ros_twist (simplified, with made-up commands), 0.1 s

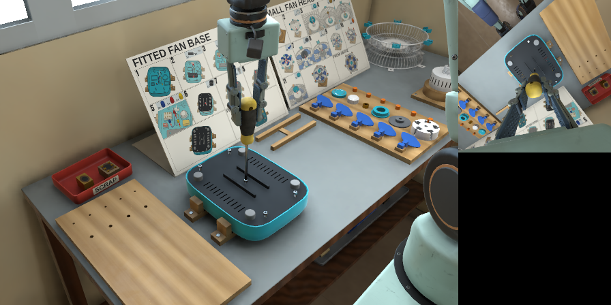R 479 -91 1019, 0 0 -100, 41 91 0, 31. Base. Camera -25 461 1469, 57 -57 -59, -71 -70 -1

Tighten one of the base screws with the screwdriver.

twist: {linear: {x: -0.005, y: -0.004, z: -0.001}, angular: {x: 0.01, y: 0.02, z: -1.03}}
gripper: {position: 0.022}
cmd_vel: {linear: {x: 0.000, y: 0.000}, angular: {z: 0.00}}
